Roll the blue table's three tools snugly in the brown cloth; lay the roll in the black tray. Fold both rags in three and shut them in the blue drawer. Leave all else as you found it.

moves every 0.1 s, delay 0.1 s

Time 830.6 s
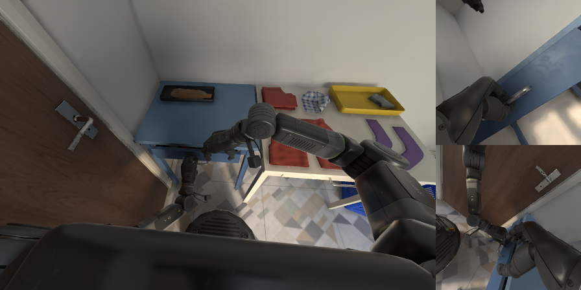C557 R502619312501600505400501505060t515509624i521584626m504584625r487585622l472587609e599586291 L472673339507545589495589455000t514458624i521453625m504456622r488457620l473453609e422630239 E505555

hold
hold
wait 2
L501494508
L501494511
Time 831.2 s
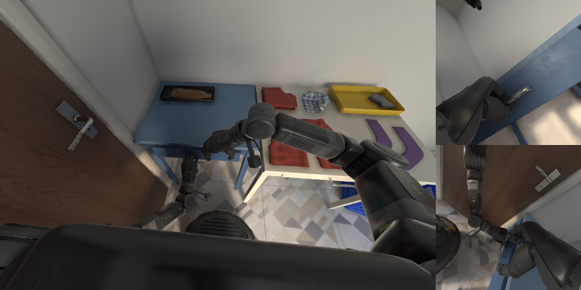C557 R502619312501600505400501505060t515509624i521584626m504584625r487585622l472587609e599586291 L472673340507545589495589455000t514458624i521453625m504456622r488457620l473453609e423630240 E505555

L501494512
L501494513
L501494513
L501494513
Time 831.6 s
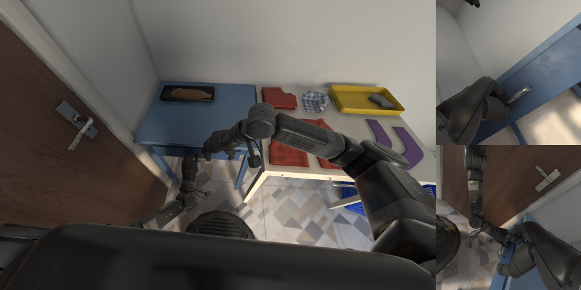C557 R502619312501600505400501505060t515509624i521584626m504584625r487585622l472587609e599586291 L472673342507545589495589455000t514458624i521453625m504456622r488457620l473453609e423630241 E505555

L501494513
L501494512
L501494512
L501494512
